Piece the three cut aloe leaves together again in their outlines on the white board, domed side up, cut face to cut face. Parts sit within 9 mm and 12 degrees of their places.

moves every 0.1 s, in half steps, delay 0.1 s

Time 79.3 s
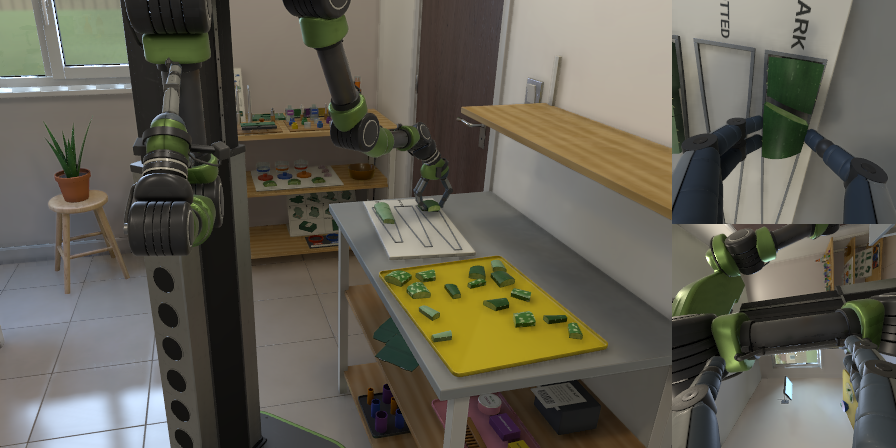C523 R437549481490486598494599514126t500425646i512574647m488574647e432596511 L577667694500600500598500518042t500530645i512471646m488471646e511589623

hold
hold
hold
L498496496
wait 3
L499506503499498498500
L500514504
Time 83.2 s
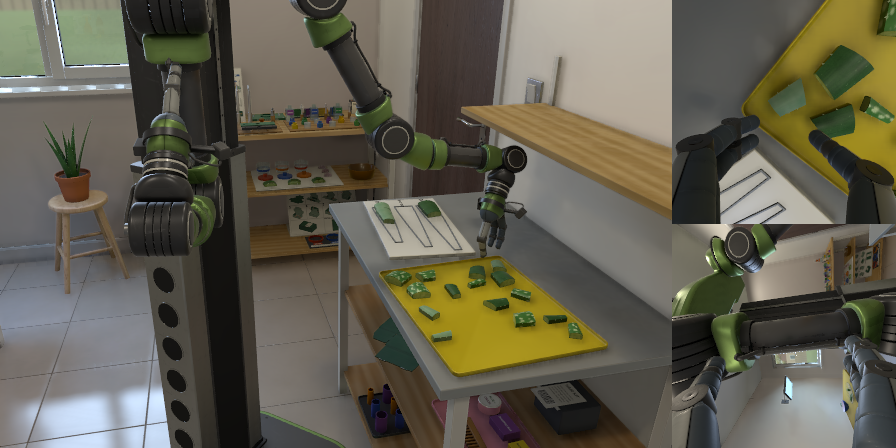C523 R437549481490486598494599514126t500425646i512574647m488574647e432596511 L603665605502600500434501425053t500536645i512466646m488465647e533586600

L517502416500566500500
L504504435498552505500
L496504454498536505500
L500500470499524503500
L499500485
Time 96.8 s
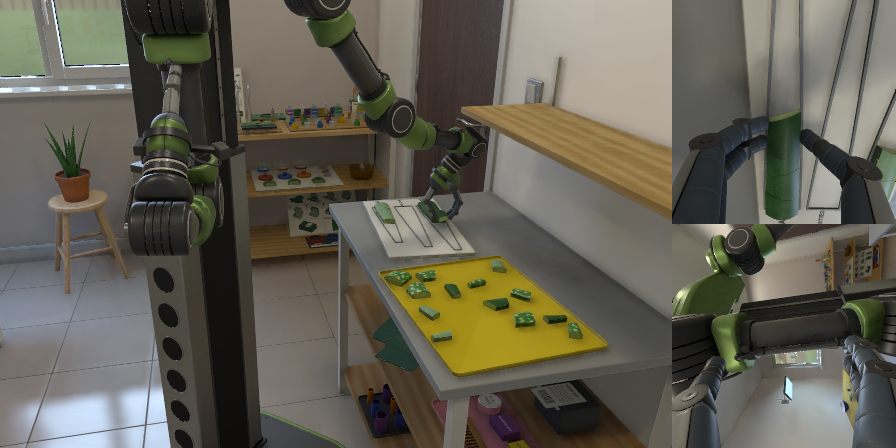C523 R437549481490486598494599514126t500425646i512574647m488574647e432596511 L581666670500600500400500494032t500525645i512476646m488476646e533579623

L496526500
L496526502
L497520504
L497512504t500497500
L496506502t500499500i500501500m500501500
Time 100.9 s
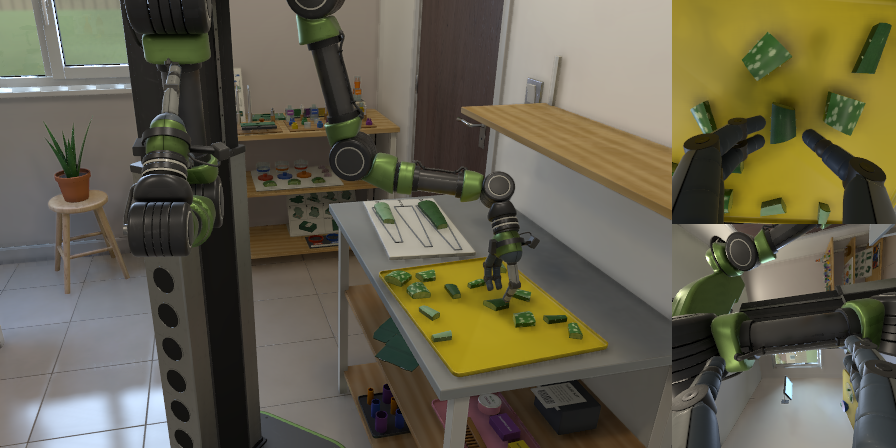C523 R437549481490485598494599514126t500425646i512574647m488574647e432596511 L597667553500600500525500403040t500529645i512472646m488472646e509595586

L496538502t500495500i500505500m500505500
L498532501
L499522503t500495500i500505500m500505500
L498514501t500495500i500505500m500505500
L498506501t500499500i500501500m500501500
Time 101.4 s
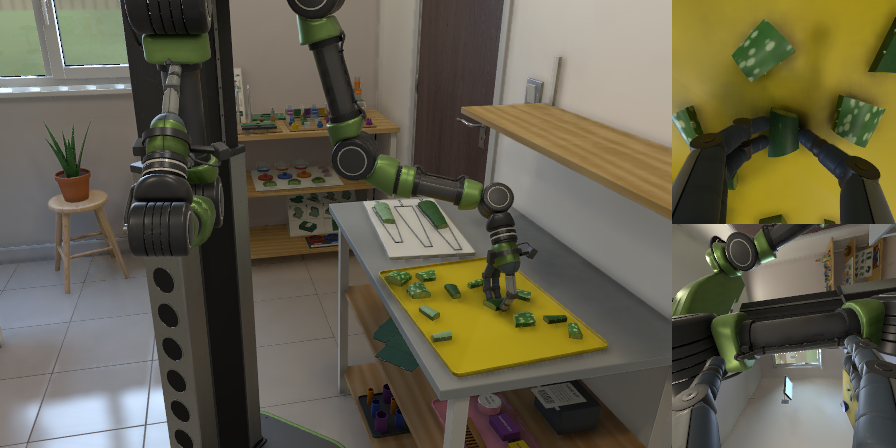C523 R437549481490485598494599514126t500425646i512574647m488574647e432596511 L596674553500600500525500403030t500524646i512477647m488477647e510595586

Lt500496499i500502499m500502499
Lt500495498i500503499m500503499
L498500501t500494498i500505499m500505499
L498484501
L496468505
L477454521500510500500
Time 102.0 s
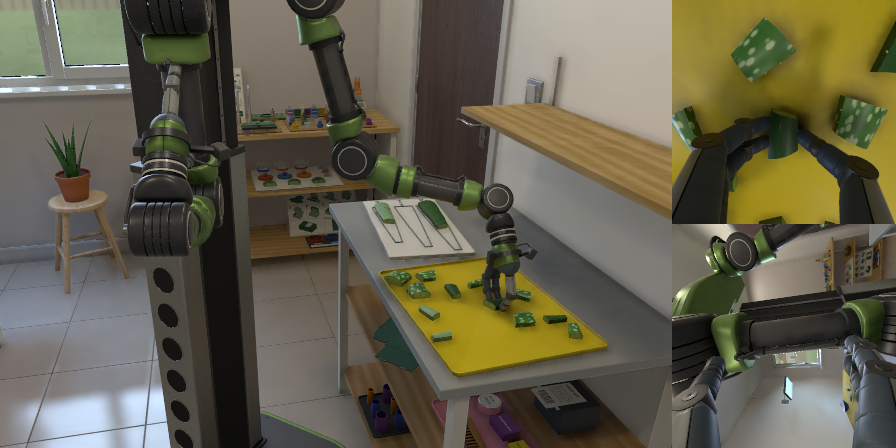C523 R437549480490485598494599514126t500425646i512574647m488574647e432596511 L596674553500600500525500403027t500522645i512478646m488478646e510595586

L452456541500524500500
L425468567500540500500
L405480586500550500500
L397488600500558500500
L396494607501560497500
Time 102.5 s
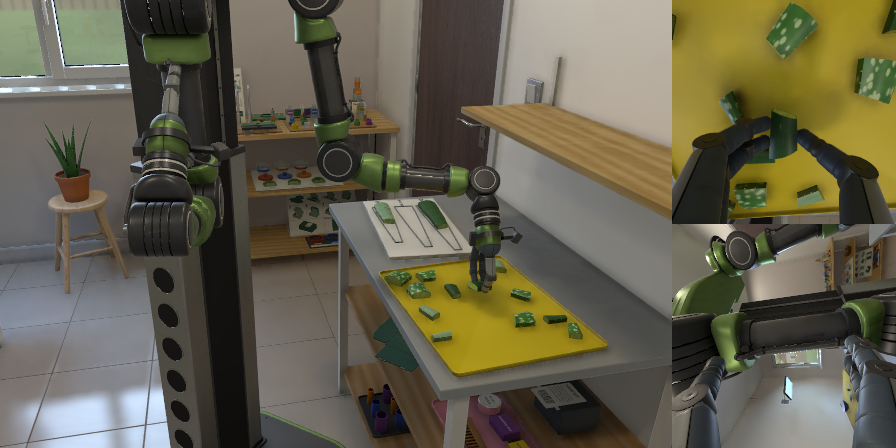C523 R437549481490485598494599514126t500425646i512574647m488574647e432596511 L585666563501600500505500400026t500522645i512479646m488479646e499597590

L411494617503560494500
L427492627507560487500
L453488638514560479500
L472488644519558476500
L490488648525558475500
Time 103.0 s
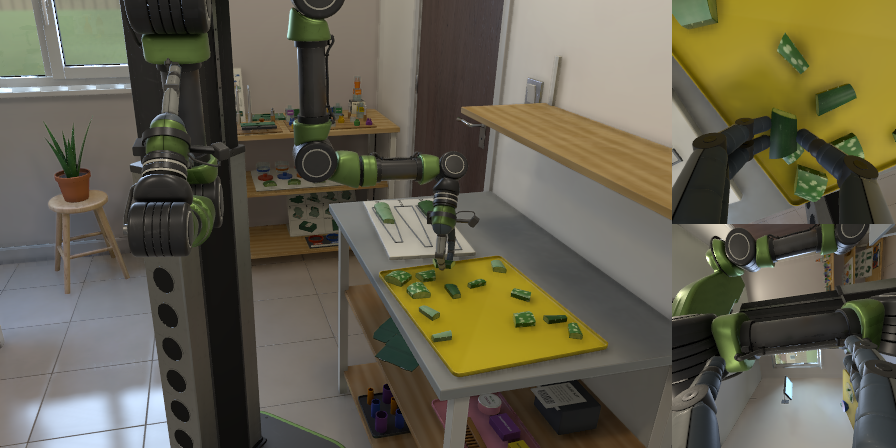C523 R437549481490485598494599514126t500425646i512574647m488574647e432596511 L568664589509600502461505408025t500521645i512479646m488479646e485598590

L500490649530558480500
L503492650533562485500
L501494651534568491500
L489494651532574501500
L481496648529578512500
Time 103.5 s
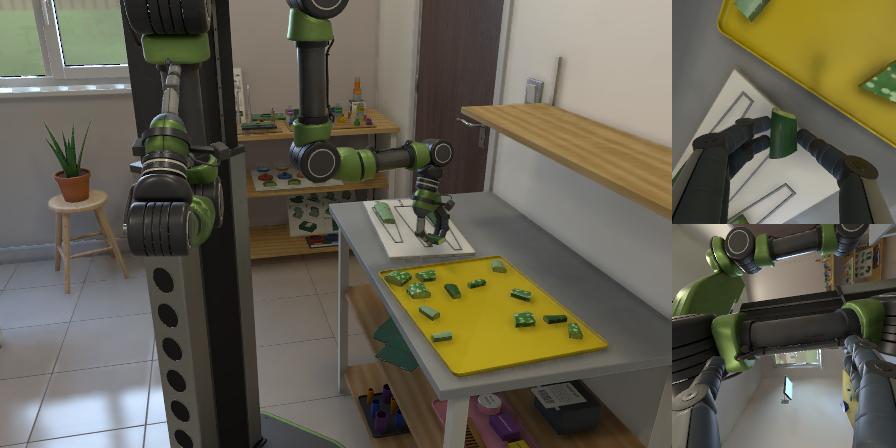C523 R437549481490485598494599514126t500425646i512574647m488574647e432596511 L567662622528595513427529439025t500521645i512479646m488479646e487598590

L503500639520574521500
L537504625512564527500
L569508601502548529500
L587510578495532530500
L577512552490518528500
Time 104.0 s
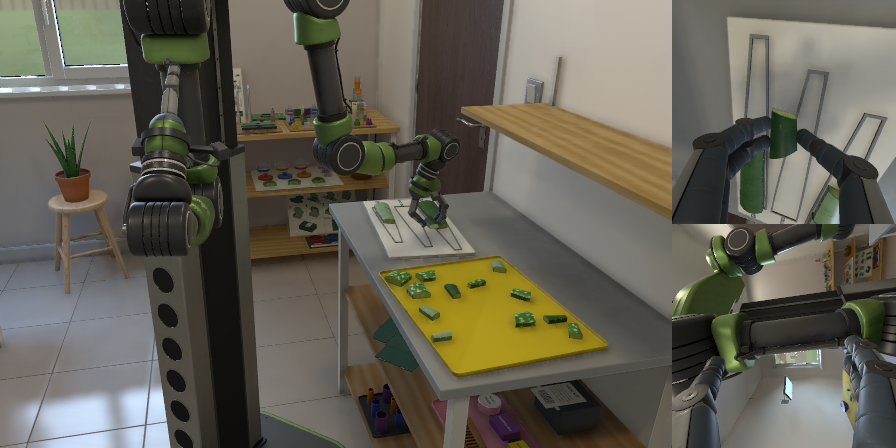C523 R437549481490486598494599514126t500425646i512574647m488574647e432596511 L571663651521597511403522487025t500521645i512479646m488479646e504596601

L559510530488510529500
L532506513488504524500
L514502504491502518500
L500500500
L496498497497500504500
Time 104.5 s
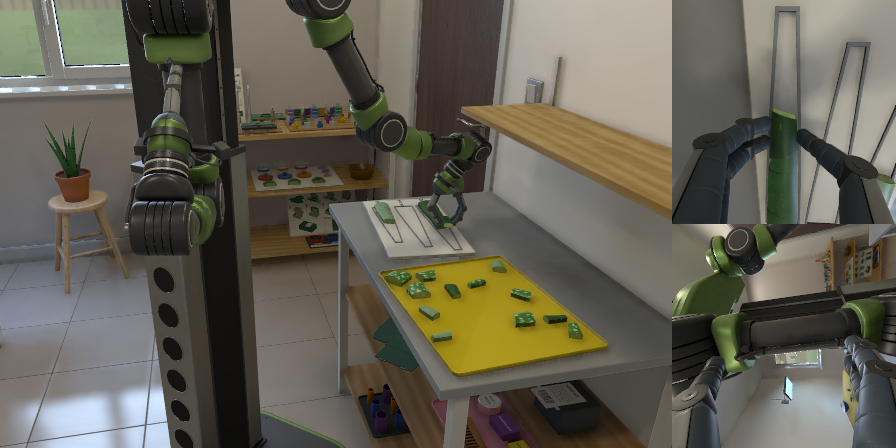C523 R437549481490486598494599514126t500425646i512574647m488574647e432596511 L582666658502600501400502495025t500521645i512479646m488479646e528585615

L497498499
hold
hold
L498508501500496500500
L496520502500494500500
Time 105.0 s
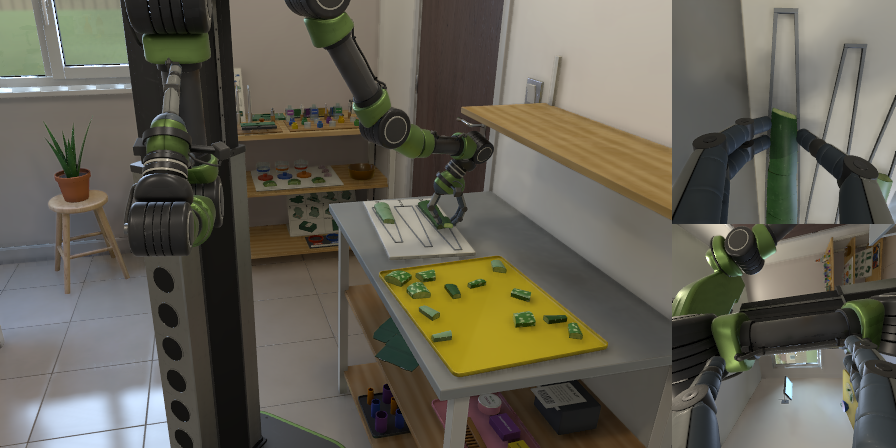C523 R437549481490486598494599514126t500425646i512574647m488574647e432596511 L582666658500600500400500495025t500521645i512479646m488479646e530584616

L496526505
L497526506
L497518504
L496512502t500497500
L498506501t500499500i500501500m500501500
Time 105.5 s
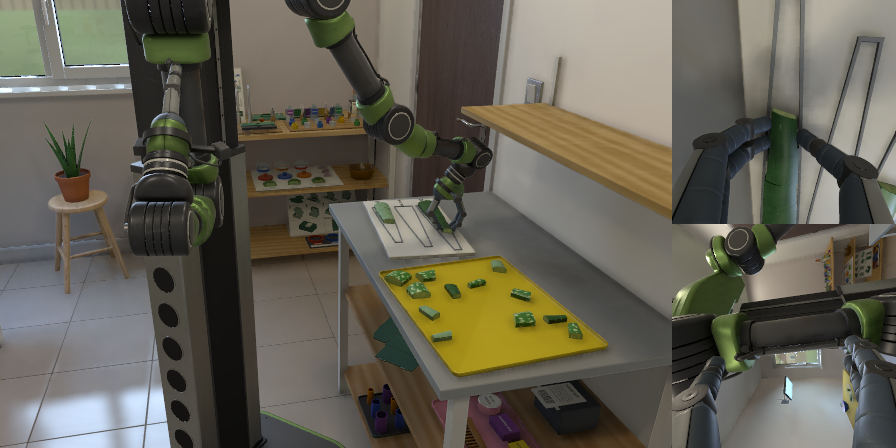C523 R437549481490486598494599514126t500425646i512574647m488574647e432596511 L582671658500600500400500492025t500521645i512479646m488479646e532582618

L498502501t500501500i500499500m500499500
Lt500502499i500497500m500497500
L497498499t500503499i500496500m500496500
L497482499t500504500i500494501m500494501
L496464500501500497500t500505501i500492501m500492501
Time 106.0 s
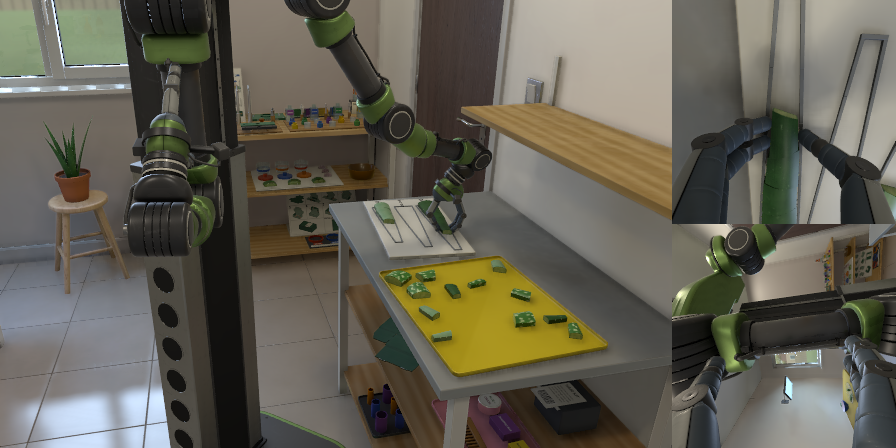C523 R437549481490486598494599514126t500425646i512574647m488574647e432596511 L582672659500600500400500492029t500524645i512478646m488478646e532582618

L478456496507506487500t500504501i500495500m500495500
L454458490515510476500t500500501i500502500m500502500
L416464474518512475500t500497499i500504499
L386470456517510477500t500499500i500501500m500501500
L391478426512508480500t500498500i500501500m500501500
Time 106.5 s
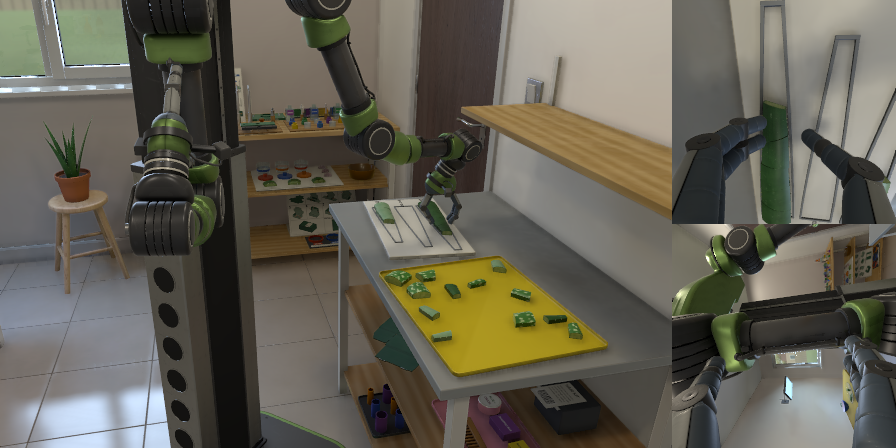C523 R437549481489486598494599514126t500425646i512574647m488574647e432596511 L576664657511599506401511497036t500527645i512474647m488474647e516592609

L421484397506504481500t500495499i500503499m500503499
L467488373500500479500t500499500i500501500m500501500
L504494358493494479500t500497499i500503499m500503499
L533498353489492479500t500502501i500500501m500500501
L549500354485492481500
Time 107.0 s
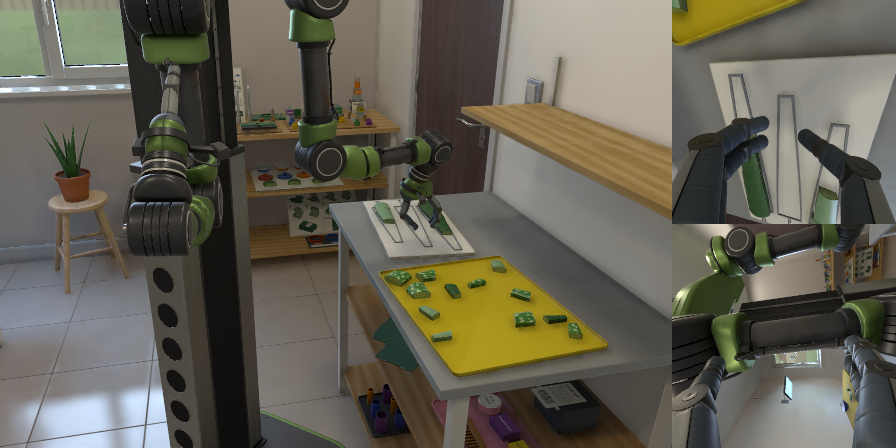C523 R437549481489486598494599514126t500425646i512574647m488574647e432596511 L562660635526596510404526500031t500524645i512476646m488476646e488598591

L567500362484494483500
L586500371486494487500
L595500384489496492500
L595500398491498500500
L588500419
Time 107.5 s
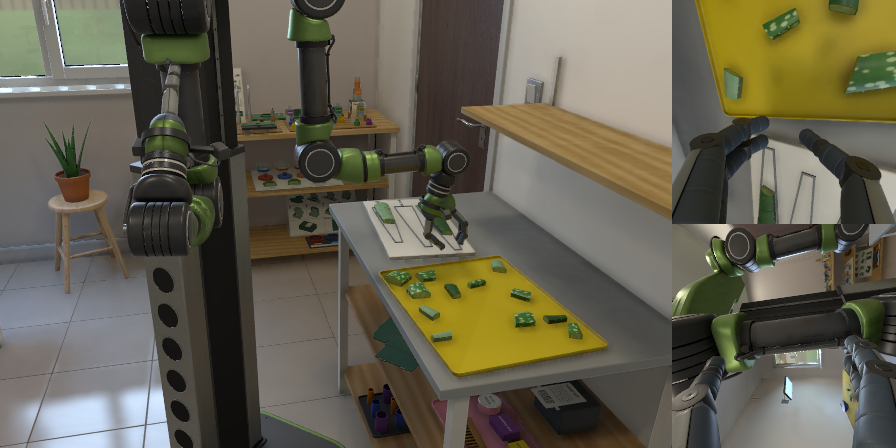C523 R437549481490486598494599514126t500425646i512574647m488574647e432596511 L578661605537593504407537492033t500525646i512476647m488476647e489598591

L579498440495500503500
L560498459
L541496474
L522498486
L509498495500500500500
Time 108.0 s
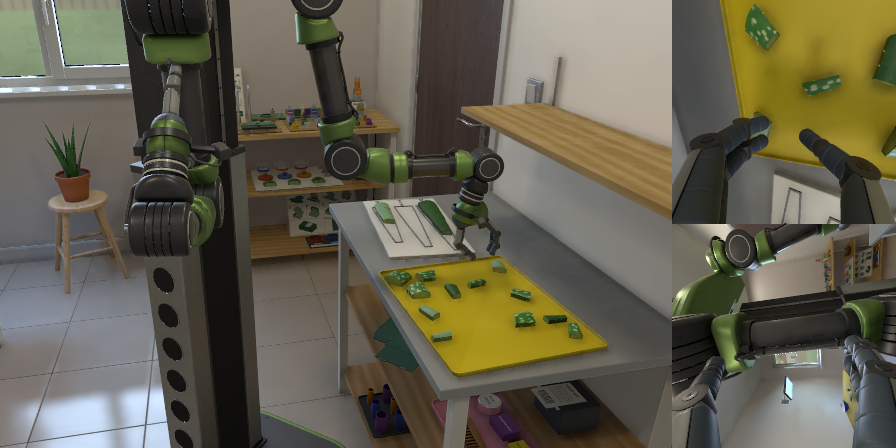C523 R437549481490486598494599514126t500425646i512574647m488574647e432596511 L594661592535594501407535490033t500525646i512476647m488476647e505596591

hold
hold
L498498501
R498492501e500494500 L498492501e500494500
R498478501e500478500 L498476501e500478500
R496460502e500462500 L498458501e500462500
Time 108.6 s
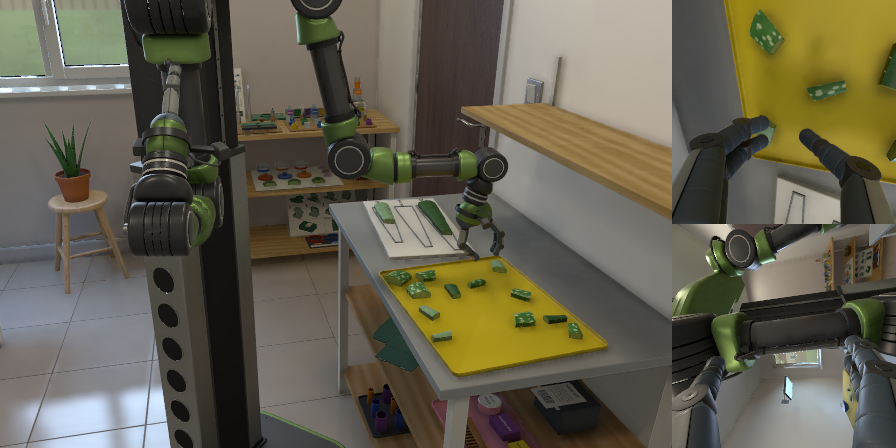C523 R437548481490485598494599514126t500425646i512574647m488574647e432596511 L595660591535594501407535490033t500525646i512476647m488476647e506596591

R496448500e501452497 L498446501e500452500
R496444500e501450497 L498444501e500450500
R497452499e500450500 L498452501e500450500
R498468501e499460503 L498468501e502460499
hold
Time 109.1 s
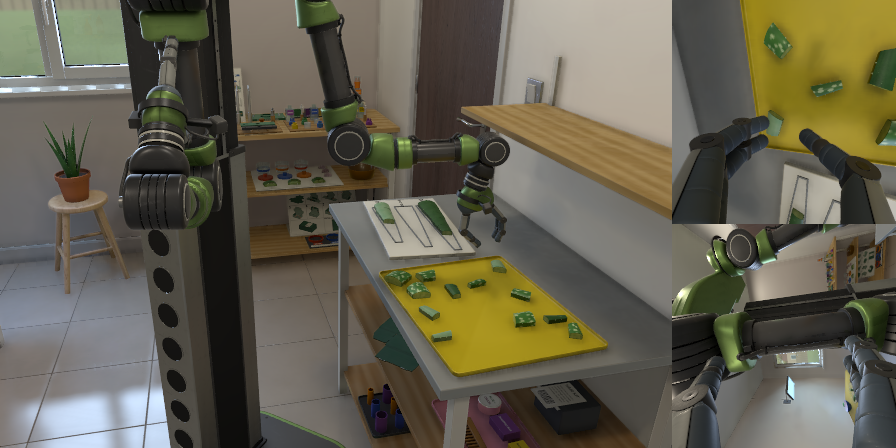C523 R437538481490486598494599514126t500425646i512574647m488574647e432587511 L595650591535594501407535490033t500525646i512476647m488476647e506586591

hold
hold
hold
L488502490
L476510476499500503500
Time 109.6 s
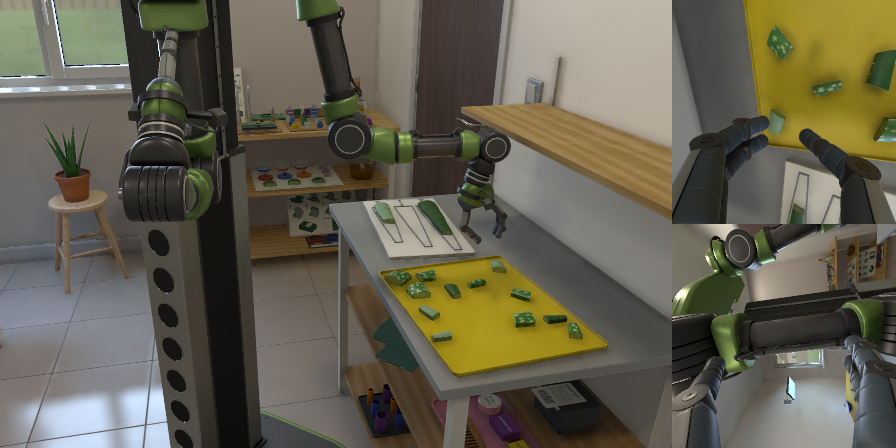C523 R437536481490486598494599514126t500425646i512574647m488574647e432584511 L595648591535594501407535490033t500525646i512476647m488476647e507583591

L464520458498500510500
L460528442499500514500
L454540425497500520500
L447550417495500525500
L442552424494500528500
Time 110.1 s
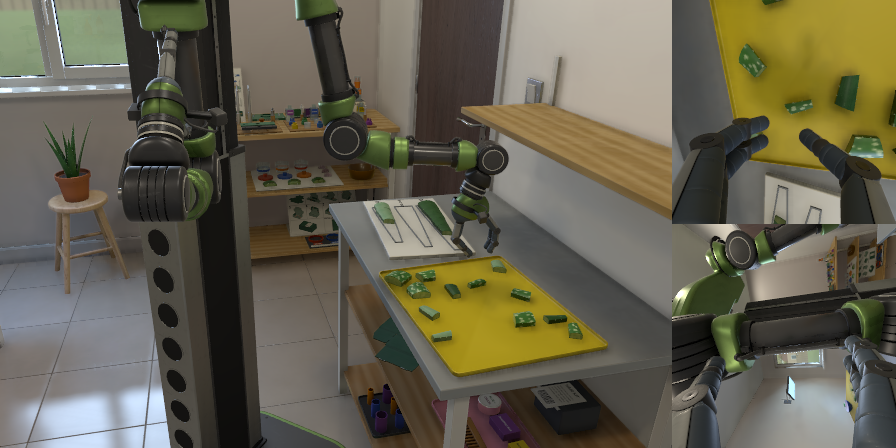C523 R437536481490486598494599514126t500425646i512574647m488574647e432584511 L587655579526597500404526490033t500525646i512476647m488476647e505584589

L438550442496502527500
L438542465499504523500
L444532480500504521500
L459522490500502513500
L473516492
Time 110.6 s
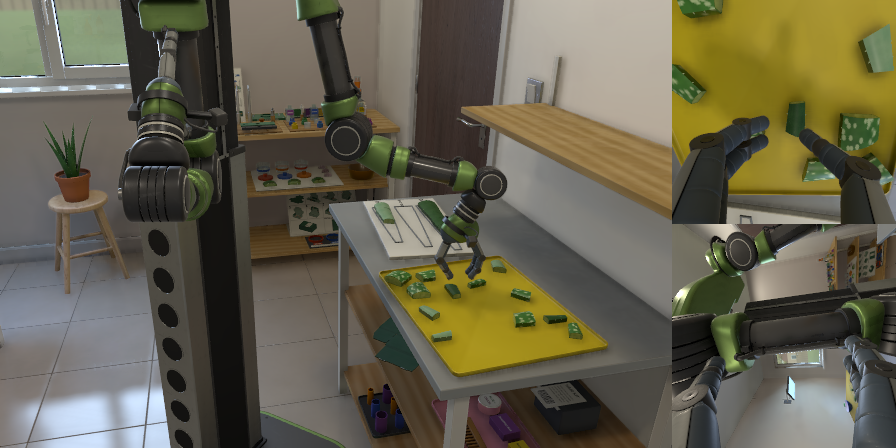C523 R437536481490486598494599514126t500425646i512574647m488574647e432584511 L574665569508600499401507491033t500525646i512476647m488476647e506583587

L486510496500500504500
L495504498
hold
hold
L500518500499502503500
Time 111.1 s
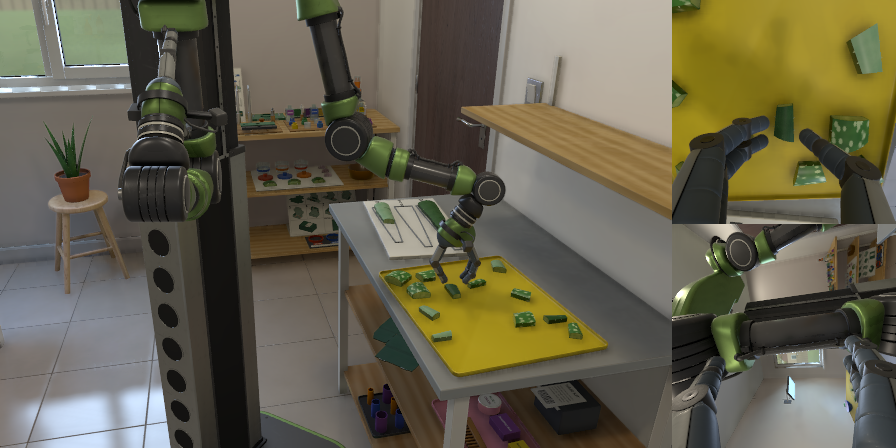C523 R437536481490485598494599514126t500425646i512574647m488574647e432584511 L572666568505600499400505491033t500525646i512476647m488476647e507583587

L500536500501502506500t500495500i500505500m500506500
L502542499501502506500i500506500
L502534499501500506500t500494500i500506500m500507500
L500522500t500494500i500506500m500507500
L498514501t500494500i500506500m500507500
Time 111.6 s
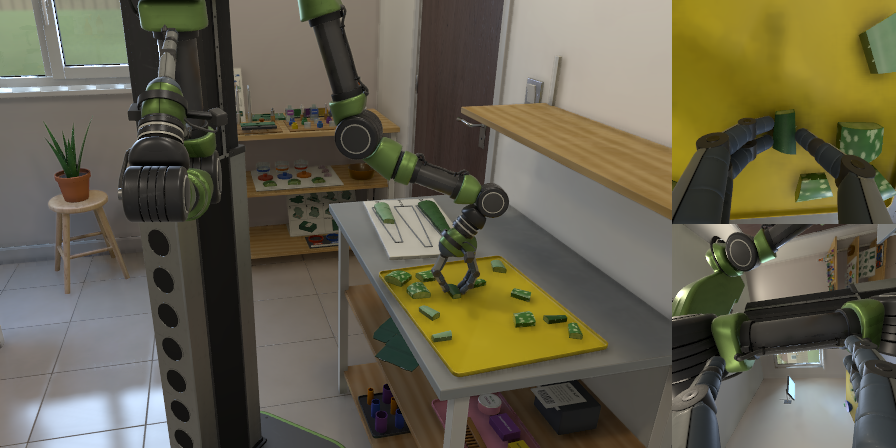C523 R437536481490485598494599514126t500425646i512574647m488574647e432584511 L573673568501600500400501492022t500520646i512481647m488482647e512582586

Lt500498499i500502499m500503499
Lt500494497i500504498m500505497
Lt500493497
L498500501i500505499m500506498
L498484501499500498500
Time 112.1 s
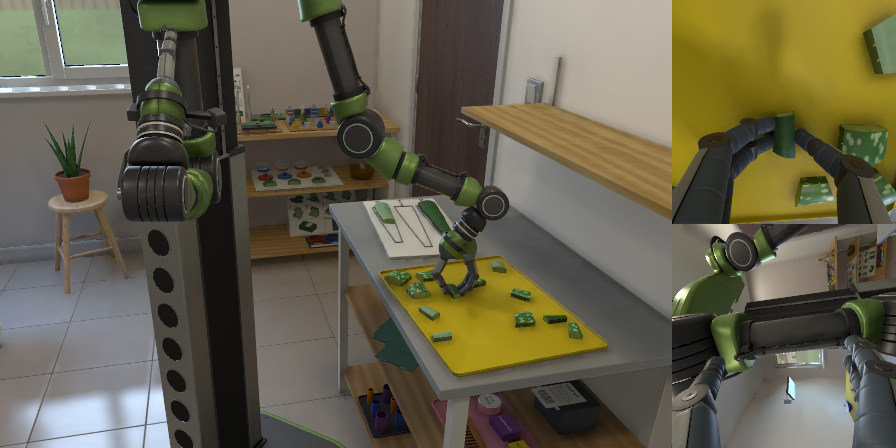C523 R437536481490485598494599514126t500425646i512574647m488574647e432584511 L573674568500600500400500492019t500519645i512483646m488483646e514581585

L501466506499500494500i500504499
L513452525498500488500
L529452550498500483500
L543462586501500484500
L546476616502500487500
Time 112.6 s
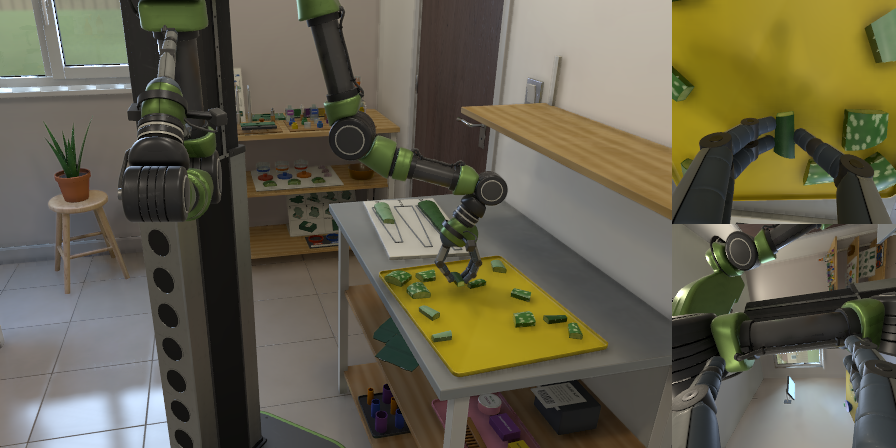C523 R437536481490485598494599514126t500425646i512574647m488574647e432584511 L576667573508600498401508492018t500518645i512484647m488484647e509583587

L542486639503502494500
L533492648505504497500
L520496653505504502500
L509496654506504506500
L498496655503502510500
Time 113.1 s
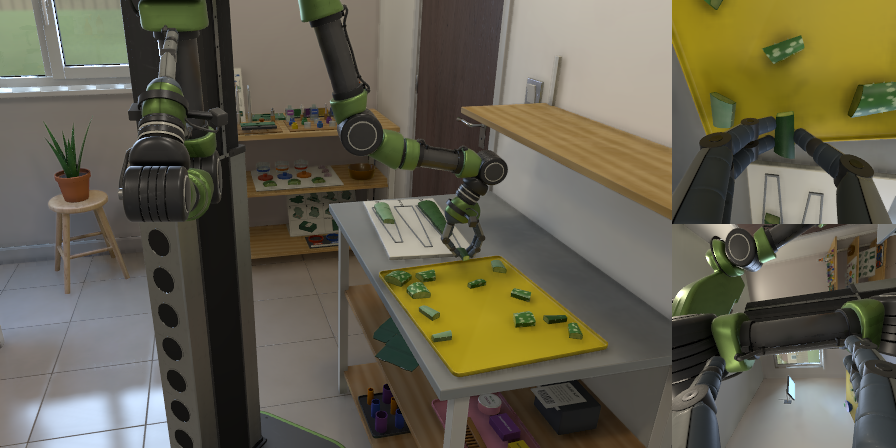C523 R437536481490485598494599514126t500425646i512574647m488574647e432584511 L584664604511599500401511494017t500518645i512484647m488484647e513582593

L494498650500502513500
L493502640500500513500
L494504625500500513500
L497504606500500509500
L501504583
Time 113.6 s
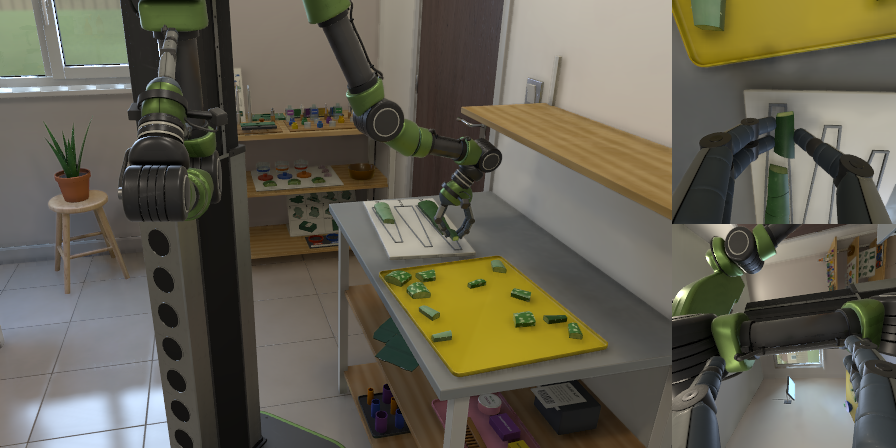C523 R437536481490486598494599514126t500425646i512574647m488574647e432584511 L583665635502600500400502495017t500518645i512484647m488484647e524577605

L501502558501500502500
L500500538501500502500
L499500519
hold
hold
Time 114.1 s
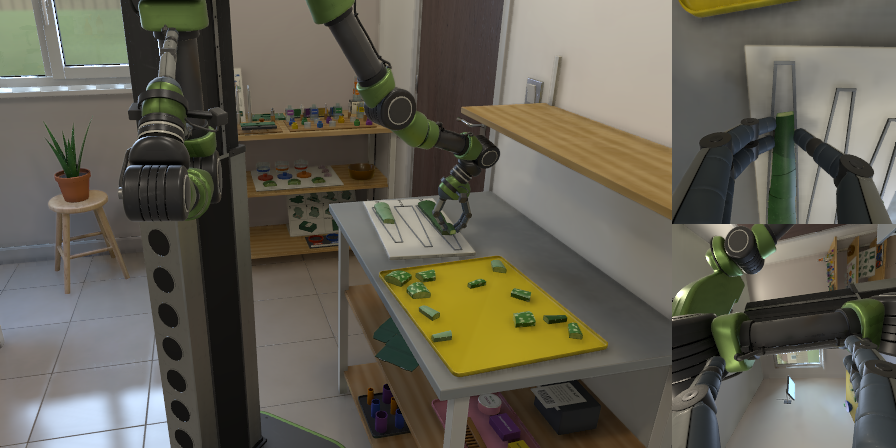C523 R437536481490486598494599514126t500425646i512574647m488574647e432584511 L584666646500600499400500495017t500518645i512484647m488484647e532571612

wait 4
L499498498
hold
hold
hold
L498508501500498500500
L499518503
L500524504
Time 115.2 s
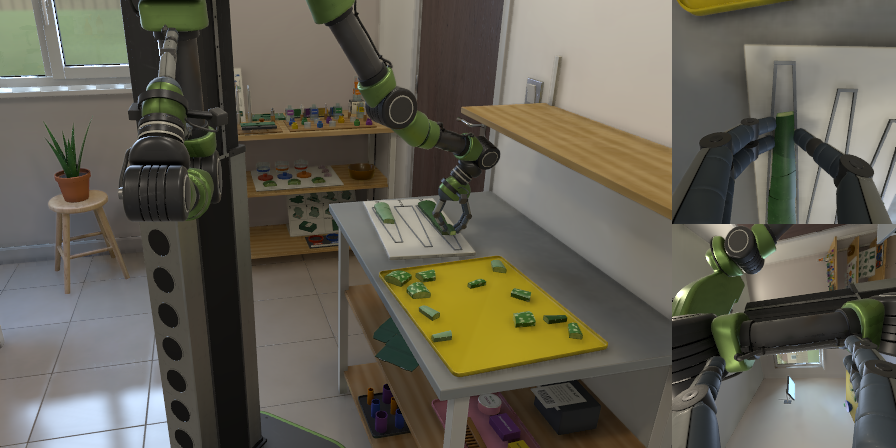C523 R437536481490486598494599514126t500425646i512574647m488574647e432584511 L584667645500600500400500494017t500518645i512484647m488484647e533571613

L498524505
L497520504
L496512502t500496499m500503499
L497506499t500499500i500501500m500501500
Lt500501500i500499500m500499500
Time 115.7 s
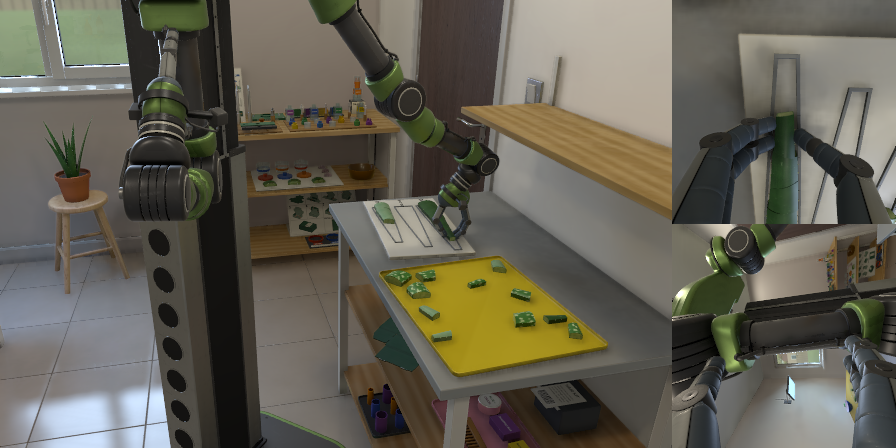C523 R437536481490486598494599514126t500425646i512574647m488574647e432584511 L584672646500600500400500494018t500519645i512484647m488484647e538567616

Lt500502500i500497500m500498500
L497498499t500503500i500496500m500496500
L497484499t500504500i500495500m500495500
L495468496t500506500i500491500m500491500
L481458476500506500500t500504500i500494500m500494500
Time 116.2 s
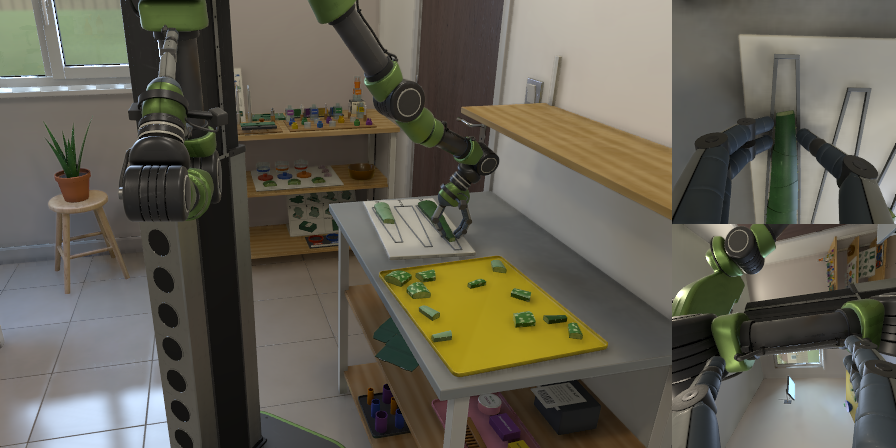C523 R437536481490486598494599514126t500425646i512574647m488574647e432584511 L584671646500600500400500494026t500523646i512479647m488480646e538567615

L462460450501516497500m500496500
L441472418501526497500t500509500i500490500m500490500
L427484396502536495500t500512500i500488500m500488500
L419494382502540495500i500490500
L417498377502542495500
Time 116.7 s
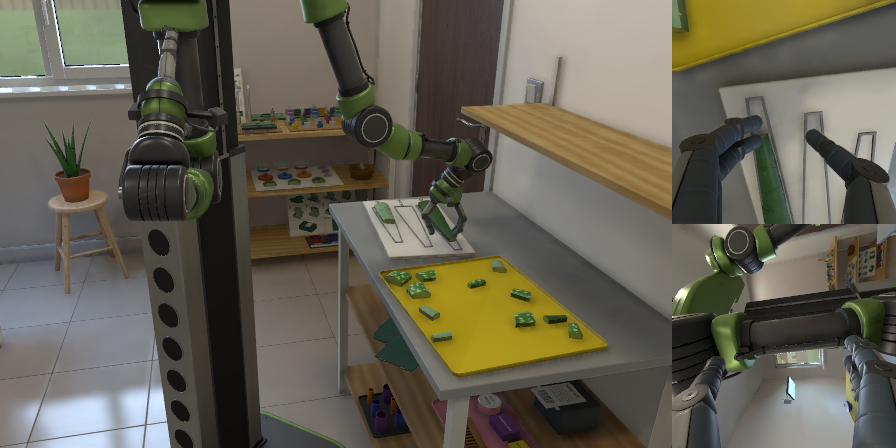C523 R437536481489486598494599514126t500425646i512574647m488574647e432584511 L574664632502600500401502511051t500535646i512466647m488467647e517580602

L416500375502542495500
L415502378500542496500
L412504381499538498500
L411506388497534499500
L415506400497530499500
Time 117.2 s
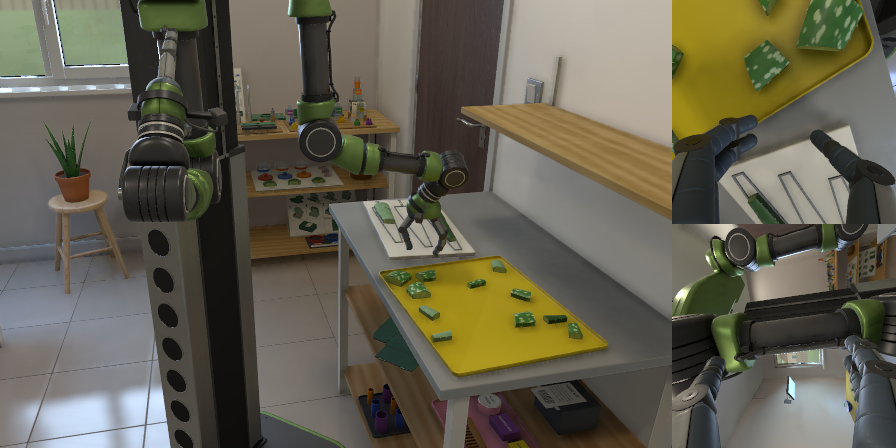C523 R437536481489485598494599514126t500425646i512574647m488574647e432584511 L556665605505600501409504541057t500538646i512463647m488463646e489585591

L422508412497526499500
L436506430497520499500
L448506444498516501500
L465504460498512501500
L477504474498508501500
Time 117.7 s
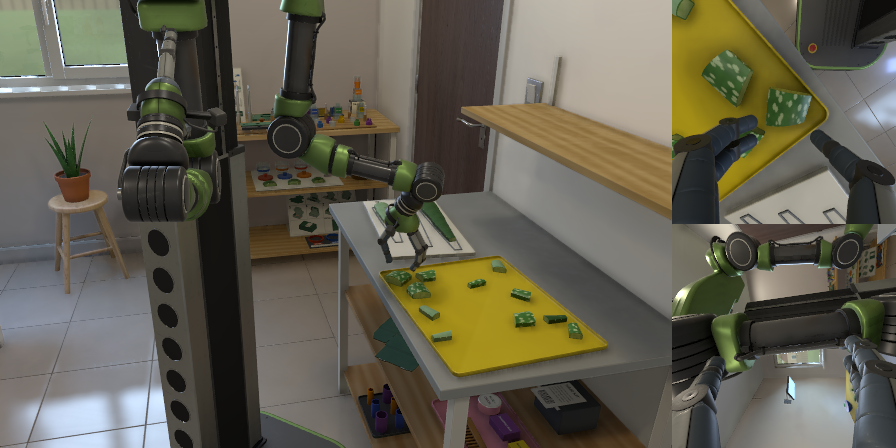C523 R437536481489485598494599514126t500425646i512574647m488574647e432584511 L541666587505600499417505556057t500538646i512463647m488463646e473584593

L488502486
L494500494500502500500
hold
hold
hold
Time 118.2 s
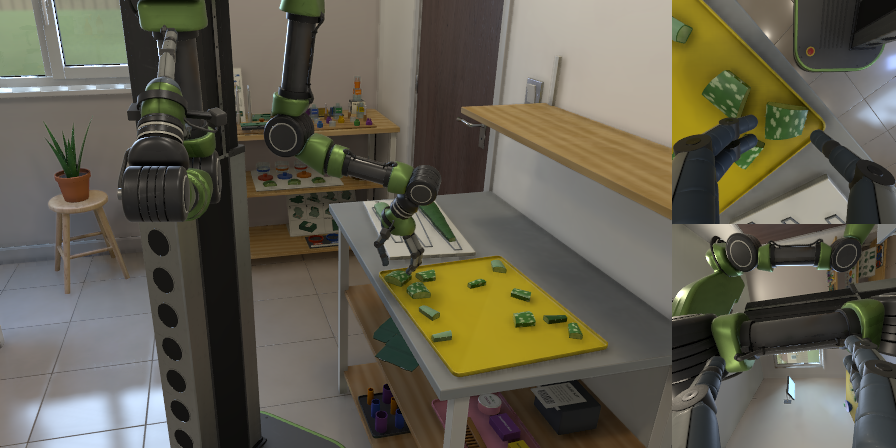C523 R437536481490485598494599514126t500425646i512574647m488574647e432584511 L539666585505600499419505558057t500538646i512463647m488463646e471584595

hold
hold
L501502502
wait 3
L499518503499500503500
L497536504501502506500t500496500i500504500m500504500
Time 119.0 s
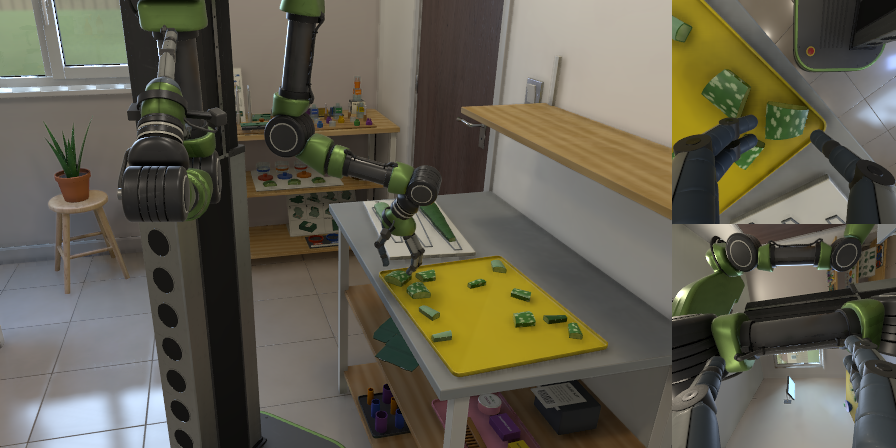C523 R437536481490485598494599514126t500425646i512574647m488574647e432584511 L539667585505600499419505558057t500538646i512463647m488463646e471584595

L499540503502502508500t500495500i500505500m500505500
L501534502t500495500i500505500m500505500
L500522500500500504500t500495500i500505500m500505500
L500514500t500495500i500505500m500505500
Lt500497500i500502500m500502500
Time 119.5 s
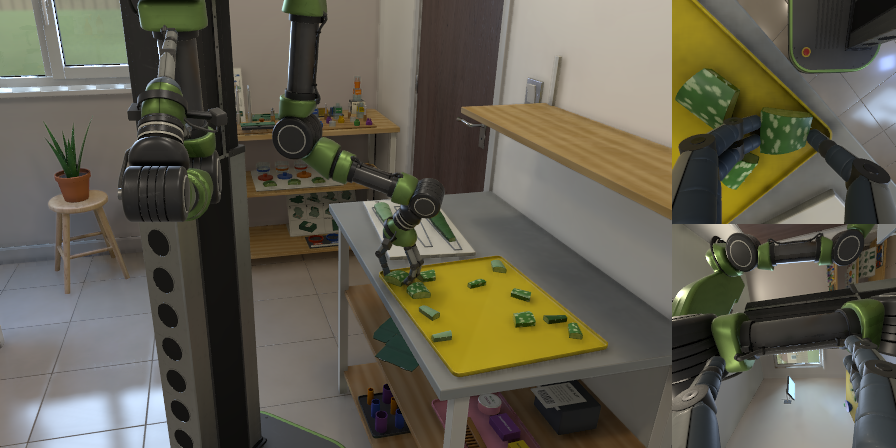C523 R437536481490485598494599514126t500425646i512574647m488574647e432584511 L539674585500600500419501559048t500533646i512468647m488468647e476584594

L500504500t500494498i500504499m500503499
Li500503499
L500498500t500493498i500505499m500504499
L498482501501500497500
L500462504499498494500t500495500m500505500
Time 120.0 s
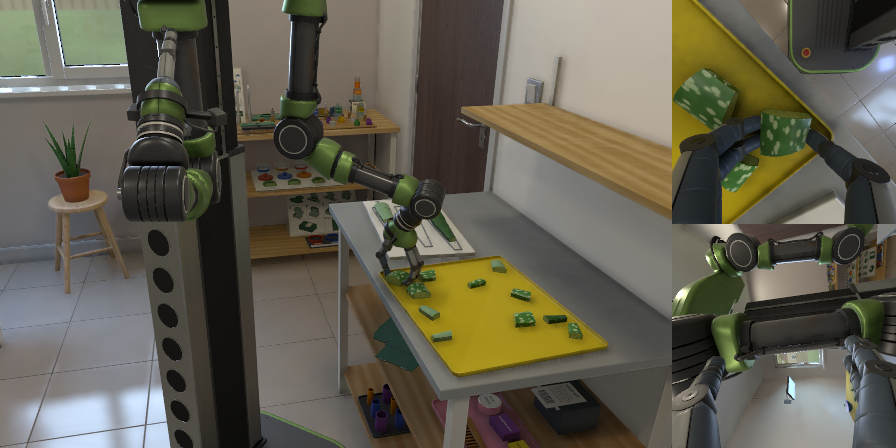C523 R437536481490485598494599514126t500425646i512574647m488574647e432584511 L540674585500600499419501559045t500531645i512469646m488469646e477584593

L516442517497486486500
L534434534494470480500
L551440566495444478500
L559454593493422479500
L556472615495408482500t500495499i500505499m500504499
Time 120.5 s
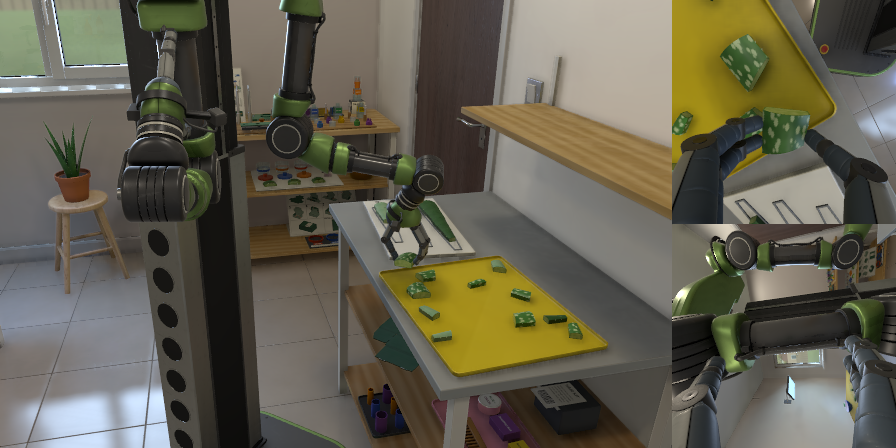C523 R437536481490485598494599514126t500425646i512574647m488574647e432584511 L546662592513599498409512539043t500530645i512470646m488470647e472584592

L548486624497402486500
L535494626497400490500
L523498624496400493500t500495499i500502500m500506499
L512498621494400494500
L504498615494400497500
